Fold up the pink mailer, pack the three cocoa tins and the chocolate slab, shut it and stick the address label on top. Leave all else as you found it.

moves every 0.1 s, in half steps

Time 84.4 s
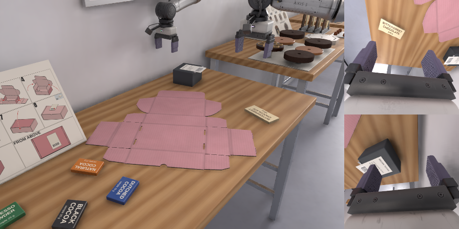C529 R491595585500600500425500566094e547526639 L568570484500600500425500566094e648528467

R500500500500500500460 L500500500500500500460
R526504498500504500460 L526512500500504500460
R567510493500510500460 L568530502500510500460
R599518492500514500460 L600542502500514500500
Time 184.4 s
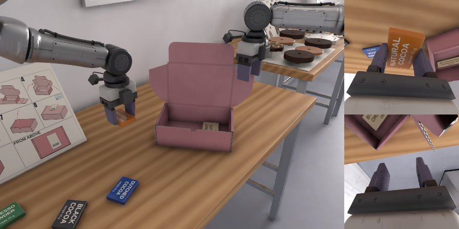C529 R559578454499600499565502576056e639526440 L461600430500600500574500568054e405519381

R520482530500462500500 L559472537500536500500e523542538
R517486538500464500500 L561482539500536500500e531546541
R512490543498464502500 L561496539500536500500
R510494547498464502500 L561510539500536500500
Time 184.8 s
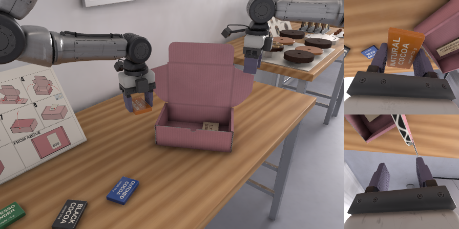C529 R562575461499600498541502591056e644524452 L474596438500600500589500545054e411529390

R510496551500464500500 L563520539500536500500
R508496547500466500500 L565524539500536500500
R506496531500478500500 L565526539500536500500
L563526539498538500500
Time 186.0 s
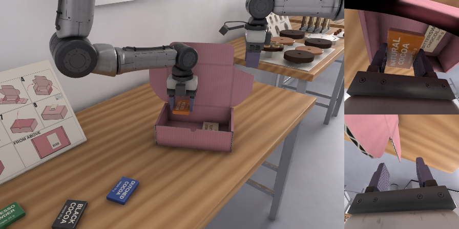C529 R564574470500600498519502598056e645521463 L506609458500600500598500482054e437547419

R500500500 L502528504
L501556506
L500566504
L500564500
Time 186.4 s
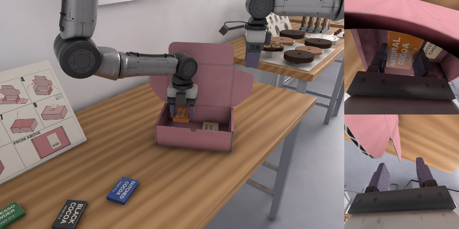C529 R564574470500600498519502598056e645522463 L506619459500600499598500482054e440548419

L500566500
L500562500
L500542500e513504509
L500522498
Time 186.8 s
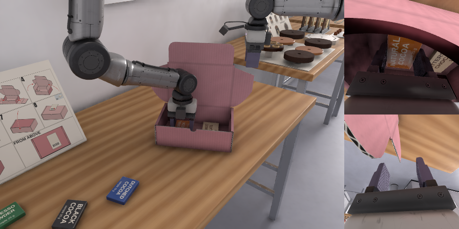C529 R564574470500600498519502598056e645522463 L506631459500600499598500482054e444549421

L500514500
L500512500500502500513
L500506500
hold
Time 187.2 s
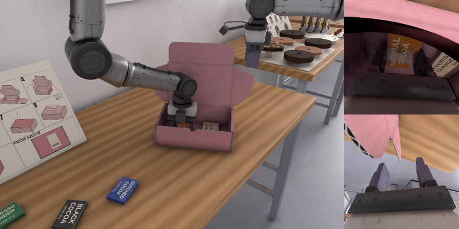C529 R564574471500600498519502598056e645522463 L506634459500600500598500482054e445549421

hold
hold
hold
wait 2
L500460500500500500513
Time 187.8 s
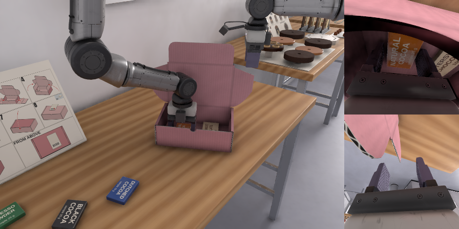C529 R564574470500600498519502598056e645522463 L506634459500600500598500482067e445549421

L500418500
L496400498
L493406487e461488489
L479428462500502500500
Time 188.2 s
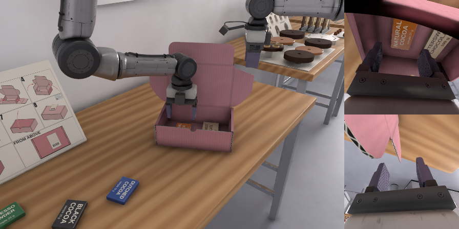C529 R564574471500600498519502598056e645522463 L506615458500600500598500482078e437547418

L461456437500504500500
L451484418500506500500
L449500412500508500500
L449506412500508502500
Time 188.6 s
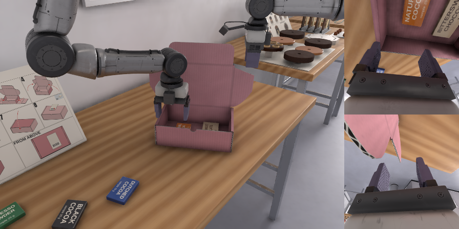C529 R564574470500600498519503598056e645522463 L496609442500600500597500478080e426542407

L449508412500508500500
L449508413500506500500e447462456
L447508413500506500500
L449508415500508500500
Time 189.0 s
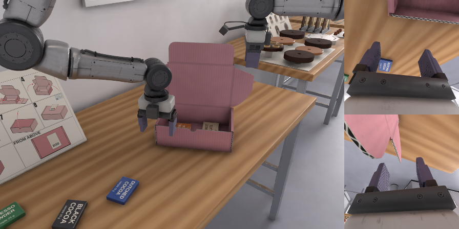C529 R564574471500600498519502598056e645522463 L485611424500600501596500472080e415534397

L449506413498508500500
L449506413498506500500
L449508413500506500500
L449508413500508500500
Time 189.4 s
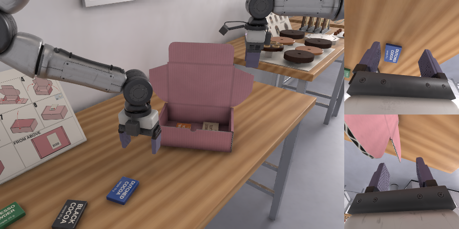C529 R564574471500600498519502598056e645522463 L474612405500600500595500467080e406524387

L451512418500508500500
L458532430500506500500e487480485
L468548447500506500500
L484536475
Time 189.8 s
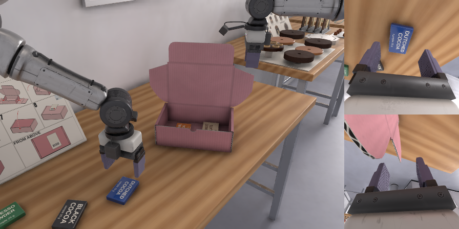C529 R564574470500600498519502598056e645522463 L465619390500600500593500462080e404519383

hold
hold
hold
L500522500
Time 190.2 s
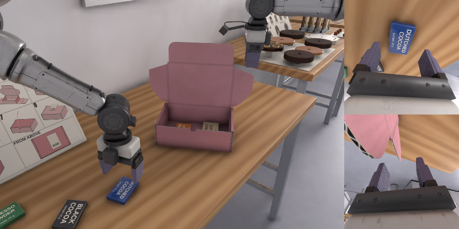C529 R564574470500600498519502598056e645522463 L465621389500600500592500462080e404520383

L498544500500502500500
L500554500
L500550500
L500540500
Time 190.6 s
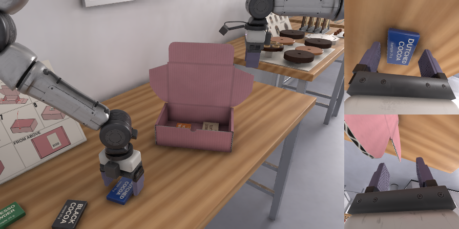C529 R564574470500600498519502598056e645522463 L465632388500600500592500461080e409525384

L500530502
L500516502
hold
L498500498
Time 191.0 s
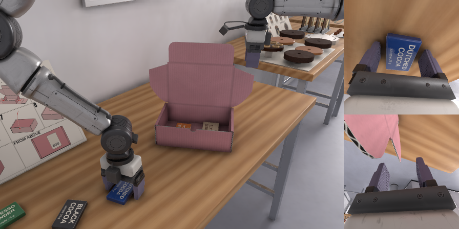C529 R564574470500600498519502598056e645522463 L465635389500600500592500461080e411527385

L498500498500500500460
L500500500500500500460
L500500500500500500460
hold
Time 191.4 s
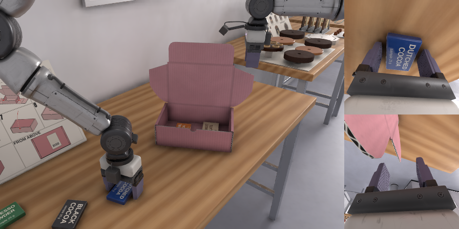C529 R564574471500600498519502598056e645522463 L465635389500600500592500461070e411527385

L500500500500500500460
L500498500500500500462
hold
hold
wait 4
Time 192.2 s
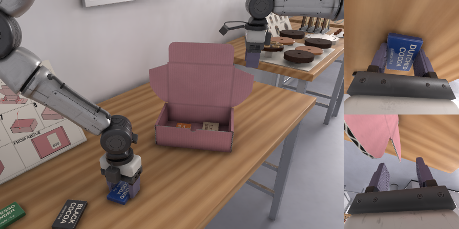C529 R564574470500600498519502598056e645522463 L465635389500600500592500461054e411527384

L502456502
L505414508e458462497
L514404527500498502500e461466505
L528418550500496500500
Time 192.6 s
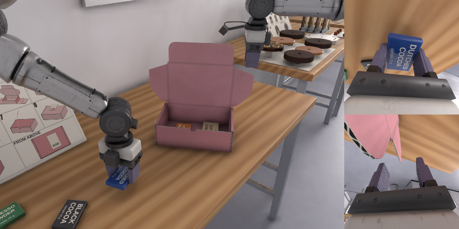C529 R564574470499600498519502598056e645522463 L466620391500600500592500462054e405521384

L543430566500494500500
L546438574500492500500
L548442578500492500500
L548444580500492500500
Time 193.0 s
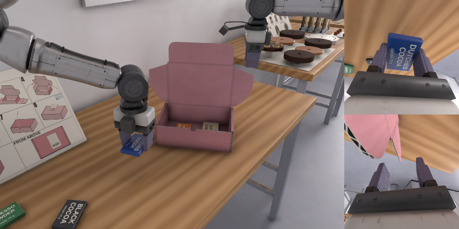C529 R564574470500600498519502598056e645522463 L475606406500600500594500467054e405523388

L550446580500492500500
L550452580500492500500e531540539
L551472585500494500500e540548547
L553494589500492500500e552552550
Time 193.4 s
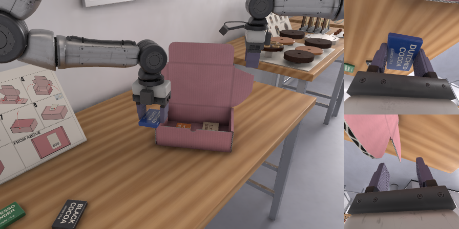C529 R564574470500600498519502598056e645522463 L485597424500600500596500472054e412531396

L555516587500492500500e560552553
L553530587502492500500
L551536587502492500500
L551538585500492500500
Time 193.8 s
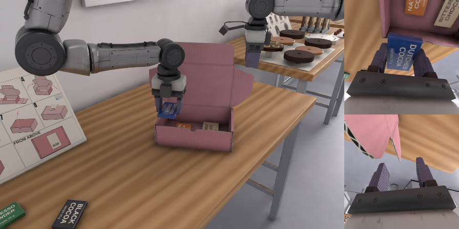C529 R564574470500600498519502598056e645522463 L497602443500600500597500478054e425542407

L551538585500494500500
L548534580500494498500
L530520549
L511506517
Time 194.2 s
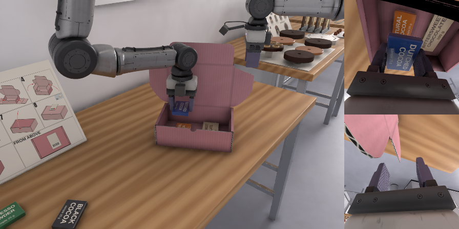C529 R564574471500600498519502598056e645522463 L506609459500600500598500482054e437547417

hold
hold
L500524502
L500546504e509504509
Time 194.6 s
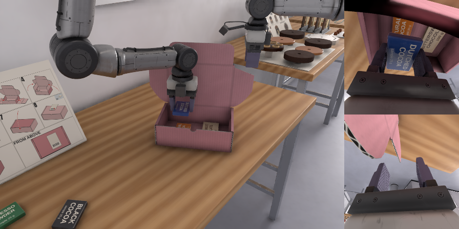C529 R564574471500600498519502598056e645522463 L506611459500600500598500482054e438547417

L500556502e513504511
L500556502e515504507
L500556500e518504505
L500552500
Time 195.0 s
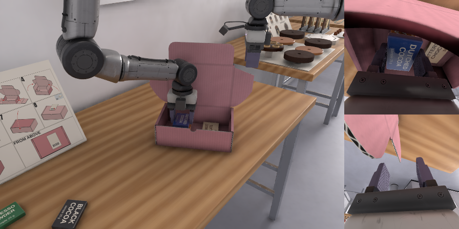C529 R564574470500600498519502598056e645522463 L506624459500600500598500482054e441548419

L498536500
L500520500
L500514500
L500512500500500502513
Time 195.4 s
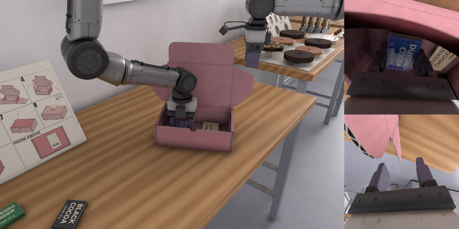C529 R564574470500600498519502598056e645522463 L506629459500600500598500482054e443549420

L500506500
hold
L500500500
hold
